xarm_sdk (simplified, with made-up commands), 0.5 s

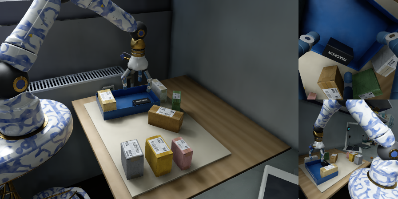R 558 28 114, -1 1 -100, 97 -25 -1, 104, tips 0 -60 146, 52 30 147, -52 30 147. Base. Camera 6 -757 636, 53 66 -53, 79 -61 2
arm.set_servo_cartesian([557.9, 27.5, 114.0, -179.5, -0.4, 75.3])
arm.set_gripper_position(621)
arm.move_thumb(0.0, -60.2, 146.4)
arm.move_index(51.7, 29.7, 146.8)
arm.move_middle(-51.9, 29.9, 146.7)
base.move(0.0, 0.0, 0.0)

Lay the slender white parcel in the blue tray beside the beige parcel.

arm.set_servo_cartesian([672.0, 9.2, 114.0, -180.1, -0.4, 76.5])
arm.set_gripper_position(624)
arm.move_thumb(0.0, -60.0, 146.4)
arm.move_index(51.3, 30.3, 146.9)
arm.move_middle(-52.5, 29.6, 146.4)
base.move(-0.2, 0.0, 0.0)
